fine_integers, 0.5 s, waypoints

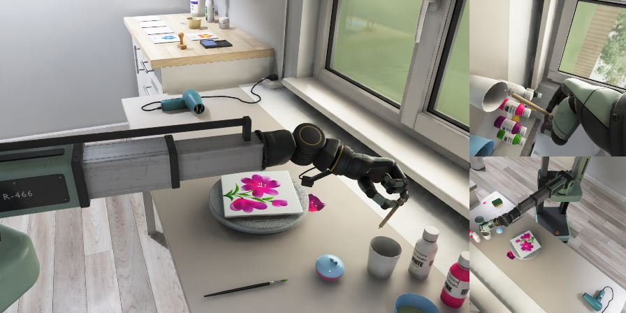R 497 -745 191, -48 -78 -39, 85 -53 1, 0, tips 18 36 106, 19 53 108, 6 45 63, -10 42 56. Camera -230 -701 677, 79 36 -50, 42 -91 0
49682,-74452,19055,19676,10851,-12951,0,1757,3600,10551,1888,5340,10794,639,4460,6275,-1009,4234,5611

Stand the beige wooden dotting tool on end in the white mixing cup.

48792,-76841,18455,18936,10595,-13620,0,1799,4147,10312,2003,4828,10465,637,4412,6300,-1007,4237,5604
